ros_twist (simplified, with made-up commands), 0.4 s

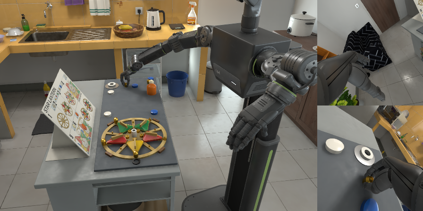R 377 -723 31, 0 0 -100, 58 -82 0, 13, tips 13 25 104, 20 48 105, 4 53 105, -8 35 47, -18 35 43. L 358 430 427, 0 0 -100, -100 0 0, 81, tips 13 10 103, 18 -89 104, 3 -90 105, -11 -90 102, -24 -88 86. Base. Camera 740 825 830, -31 -80 -52, -93 36 0

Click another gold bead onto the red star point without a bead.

right_twist: {linear: {x: 0.001, y: 0.000, z: 0.001}, angular: {x: 0.00, y: 0.00, z: 0.00}}
right_gripper: {position: 0.000}
right_thumb: {thumb_x: 0.000, thumb_y: 0.002, thumb_z: -0.003}
right_index: {index_x: 0.001, index_y: -0.002, index_z: -0.003}
right_middle: {middle_x: 0.000, middle_y: -0.003, middle_z: -0.001}
right_ring: {ring_x: -0.002, ring_y: 0.003, ring_z: 0.000}
right_little: {little_x: 0.000, little_y: 0.000, little_z: 0.000}
left_twist: {linear: {x: 0.000, y: 0.000, z: 0.000}, angular: {x: 0.00, y: 0.00, z: 0.00}}
left_gripper: {position: 0.081}
left_thumb: {thumb_x: 0.000, thumb_y: 0.000, thumb_z: 0.000}
left_index: {index_x: 0.000, index_y: 0.000, index_z: 0.000}
left_middle: {middle_x: 0.000, middle_y: 0.000, middle_z: 0.000}
left_ring: {ring_x: 0.000, ring_y: 0.000, ring_z: 0.000}
left_little: {little_x: 0.000, little_y: 0.000, little_z: 0.000}
cmd_vel: {linear: {x: 0.000, y: 0.000}, angular: {z: 0.000}}
